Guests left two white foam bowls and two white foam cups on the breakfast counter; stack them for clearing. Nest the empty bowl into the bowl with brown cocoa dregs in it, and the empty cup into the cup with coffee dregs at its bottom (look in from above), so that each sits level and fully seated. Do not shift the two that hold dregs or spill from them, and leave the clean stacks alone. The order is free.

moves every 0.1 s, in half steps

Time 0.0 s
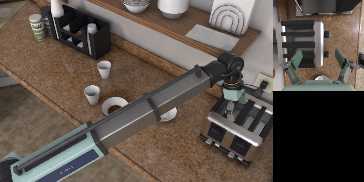C546 R599702414532593482440505420096e559656414

hold
R489502504500498500500
R474506512500494497500
R448510521500490494500
R419514533498484493500
R394520541499478492500
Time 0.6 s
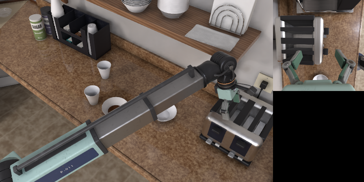C546 R593703417535592483444506418096e552658415

R378522548498474490500
R369524552499472489500
R365524553499472489500
R364526555499472489500
R364526555499472489500
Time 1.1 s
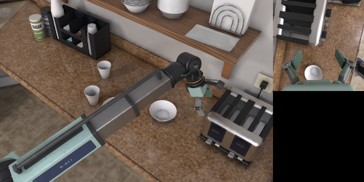C546 R568708427544589489460509409096e523664420

R364526555499472489500
R362526554499472489500
R362526554499472489500
R361526555499472489500
R363526556499470489500
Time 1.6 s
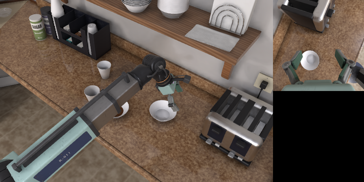C546 R544712437552586496476510403096e494671423

R363524556499470489500
R362524554499472489500
R362524554499472489500
R362526554499472489500
R364526555499470489500
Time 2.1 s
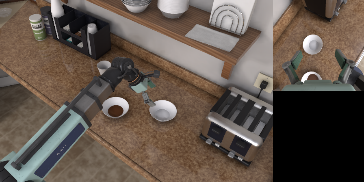C546 R518717448558581506496510401096e467678426

R364526555499470489500
R363526556499472489500
R361524555499472489500
R361524555498472490500
R362526554498470490500
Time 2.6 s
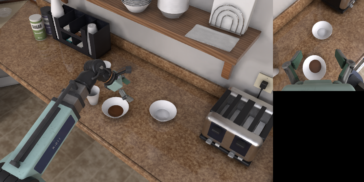C546 R491722459563576516516508402096e442685428

R364526555498470490500
R364526555499470489500
R361526555499472489500
R361526555499472489500
R361526555499472489500
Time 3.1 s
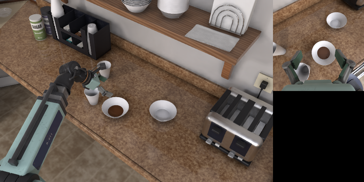C546 R462728471564571529537504407096e420691431

R368524553498472490500
R375522551499474492500
R396518542499478492500
R419516533500482494500
R448510521
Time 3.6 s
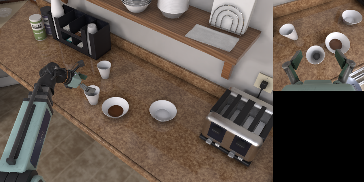C546 R439732481564567538551500414096e402696434

hold
R488502505500496500500
hold
hold
R500502500
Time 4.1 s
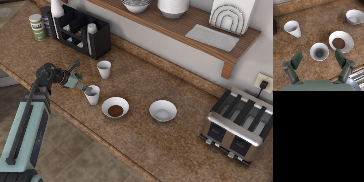C546 R436732482563567540554500416096e400697434

R503514500
R503530500
R507548501
R509558502
R513554503
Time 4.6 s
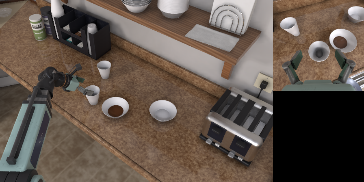C546 R437739482563567540554500416096e401702434

R513548506
R515538507
R515534510
R517528511
R517526511
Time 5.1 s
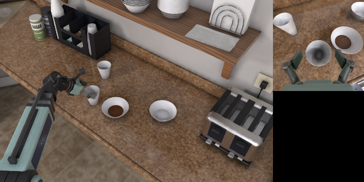C546 R440747484563567540554500416096e403708436

R512518508
hold
hold
R500500500500500500479
R500500500
hold
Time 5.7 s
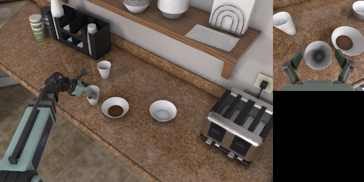C546 R441748485563567540554500416096e404710437

hold
hold
hold
hold
hold
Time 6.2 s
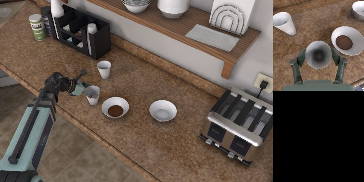C546 R441748484563567540554500416077e404710437

R502486504500498500500
R503466508500494500500
R504438517500488500500
R505414528500484500500
R508404549500480500500
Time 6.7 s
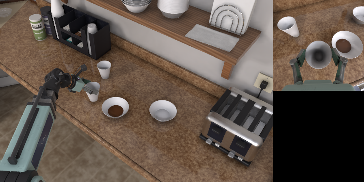C546 R441741487561567543558500419077e405704437

R513402569500476500500
R519414592500474500500
R522428610500474500500
R522444616501476498500
R522458610501480498500
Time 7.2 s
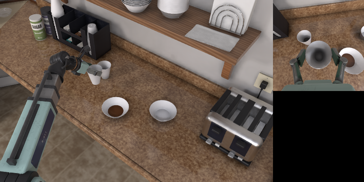C546 R445725504553567552570500429077e412690449

R517470591501484498500
R513480569502488501500
R509488542
hold
R502498507501498498500
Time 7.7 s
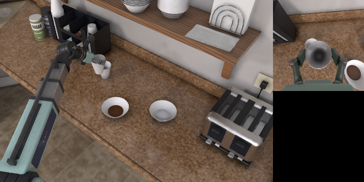C546 R447721517548567556576500435077e417686460

hold
hold
hold
R504500514
R507502532
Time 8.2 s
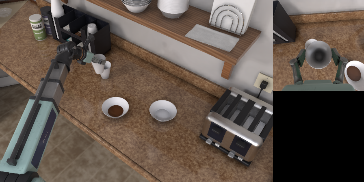C546 R448720517549566557576500435077e417687460

R512504557
R515508578
R518514589
R518522589
R514538573
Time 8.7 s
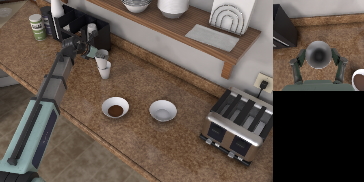C546 R450722529549567557576500435077e419688474

R510552550
R504566527
R501570511
R500562503
R500552500
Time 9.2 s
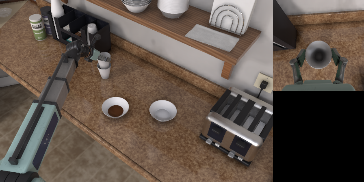C546 R452734537549566557576500435077e421698480

R500532500
R500518500
hold
hold
hold
hold
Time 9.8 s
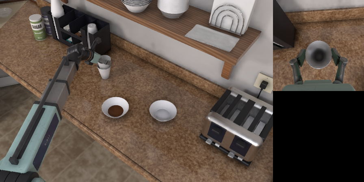C546 R452738537549566557576500435077e421701480

R500506500
R500510500
R500514500
R500514500
R500514500
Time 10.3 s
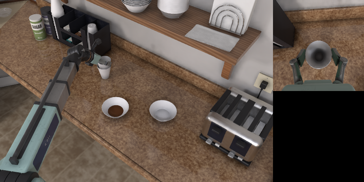C546 R452740537549566557576500435077e421703480

R500514500
R500514500
R500512500
R500510500
R500508500
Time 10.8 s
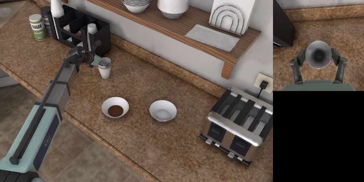C546 R452742537549566557576500435077e421705480

R500508500
R500508500
hold
hold
hold
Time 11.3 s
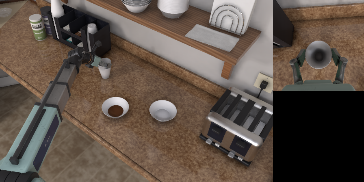C546 R452743537549566557576500435077e421706480

R500502500499500502519
hold
hold
R499502502500500500500
hold
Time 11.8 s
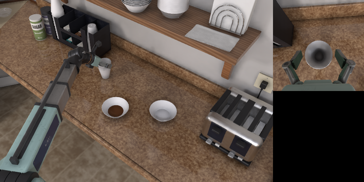C546 R452744537548567557576500435096e421706480

hold
R500500500
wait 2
R497482495
R495464488500500500497
R498440472498502499500
R511430454494504498488
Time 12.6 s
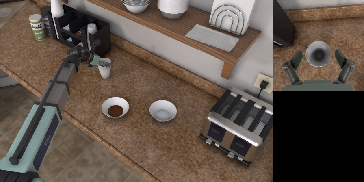C546 R451739536549567557576500435094e420702479

R543448434487508494500
R577472416481510492492
R602498405478514489500
R614508400476514488491
R615512399475516489500
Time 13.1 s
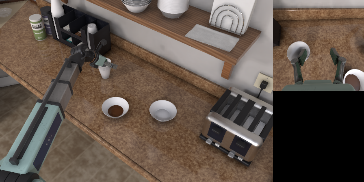C546 R462733522554569547572490431072e428696470

R618512398475516489491
R619512397475516489500
R619512397474516488491
R618512398474516488500
R617514400474516488491
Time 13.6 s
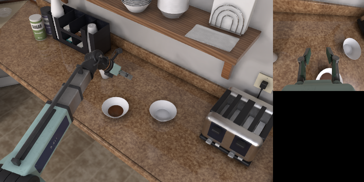C546 R487736500564572527563472427049e443697461

R615522399474516488500
R614530400475516486493
R606542406476514488500
R594548417478514489497
R574544435481510492500
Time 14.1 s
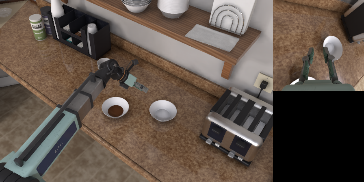C546 R509742481571569509553455428030e457703454

R553536453487508494500
R532524472
hold
R505506494498502499500
hold
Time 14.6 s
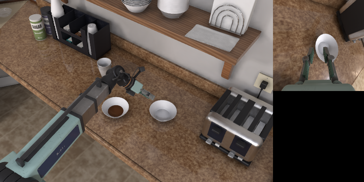C546 R516747475573568503549450429030e462708452

R500500500
hold
R502502501500500500497
R506516502
R512532505500500500495
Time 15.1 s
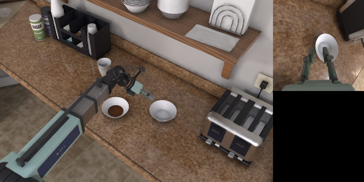C546 R516748475574568502549449429025e462709452

R519544506
R523548507500500500495
R526544504
R524534502
R518522500
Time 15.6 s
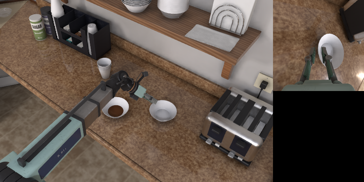C546 R520756476574568502548449429020e466716453

hold
hold
R500502500500500500480
R500500500
hold
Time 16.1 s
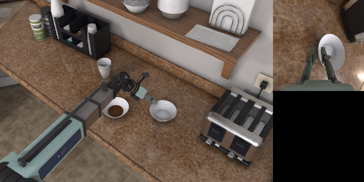C546 R521757476574568502548449429015e467717453

hold
hold
hold
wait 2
R492486501500498500500
R480468502500496500500
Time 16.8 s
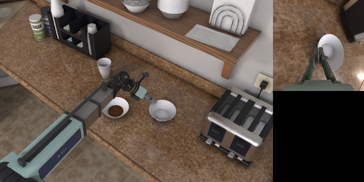C546 R521756476574568502549449429002e467717453

R459444502500492500500
R436432501500488500500
R409434502500486500500
R384446501500484500500
R367460502500484500500
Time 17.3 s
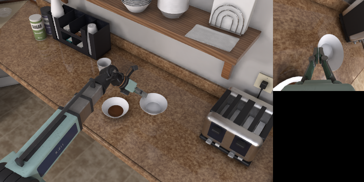C546 R506745477573568508554449433002e455707450

R360472501500484500500
R357482501500484500500
R357486501500484500500
R364490502500484500500
R375490501499486502500
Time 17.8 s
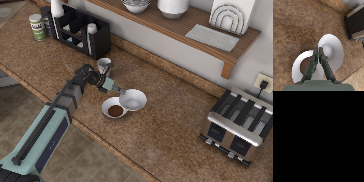C546 R478741477572567516561449440002e432704445

R398494502500490503500
R425496502500492503500
R455498501
hold
hold
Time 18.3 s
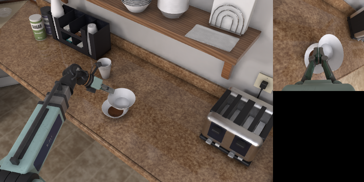C546 R466740478571568519564450442002e421703442

R497500500
hold
hold
R487512500498498499500
R476524498
R460540498497496497500
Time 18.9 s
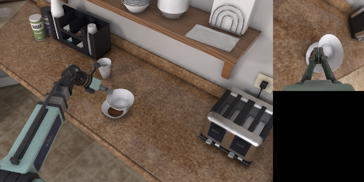C546 R464742478571568519564449443002e420704442

R453550497497496497500
R460550498
R470544498497498500500
R484536500
R493530499
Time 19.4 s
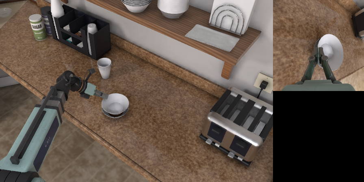C546 R457751477571567519565447445002e414711441

R497522500
R500514500500500500510
R500506500500500500508
hold
R500502500
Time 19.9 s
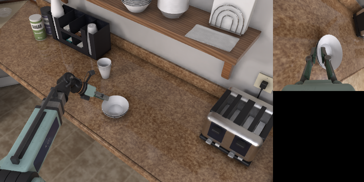C546 R457753477571568519565447445014e414713441

hold
hold
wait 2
R491488498
R481476494500500500505
R469456490
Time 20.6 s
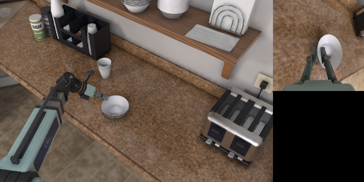C546 R456752477571568519565447445014e413712441

R461440488500500500540
R454422487
R454410487500500500540
R458408488500500500529
R464412490500500500529
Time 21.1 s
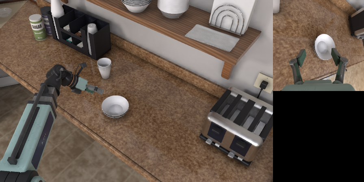C546 R449739475571568520565448445078e406701439

R472428492
R480446493
R487468497
hold
hold
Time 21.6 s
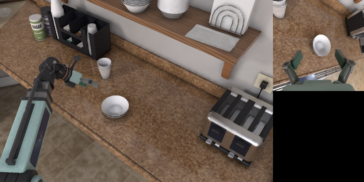C546 R444727474571568520565448445096e403692438

R500498500
hold
hold
hold
hold
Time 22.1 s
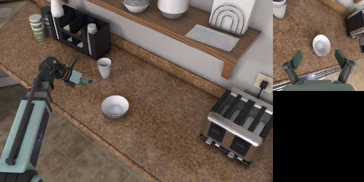C546 R444727474571568520565448445096e403692438

hold
hold
hold
hold
hold
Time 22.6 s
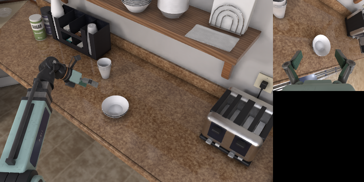C546 R444727474571568520565448445096e403692438

done
